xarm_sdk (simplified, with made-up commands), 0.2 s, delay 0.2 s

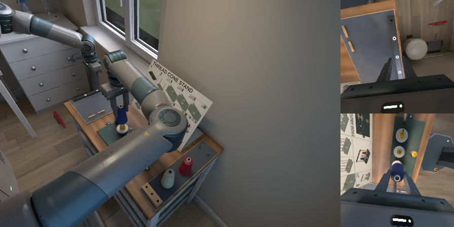R 542 130 164, 0 0 -100, -100 -5 0, 45. L 576 491 59, 0 0 -100, -4 100 0, 35. Base. Camera 269 -418 798, 52 46 -72, 75 -64 13
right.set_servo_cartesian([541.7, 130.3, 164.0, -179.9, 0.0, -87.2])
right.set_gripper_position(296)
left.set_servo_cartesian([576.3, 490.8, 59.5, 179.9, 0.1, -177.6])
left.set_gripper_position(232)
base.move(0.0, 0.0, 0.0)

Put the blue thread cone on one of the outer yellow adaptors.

right.set_servo_cartesian([541.9, 129.8, 107.9, -179.8, 0.1, -87.2])
right.set_gripper_position(230)
left.set_servo_cartesian([576.4, 490.8, 59.3, 179.9, 0.0, -177.6])
base.move(0.0, -0.1, 0.0)
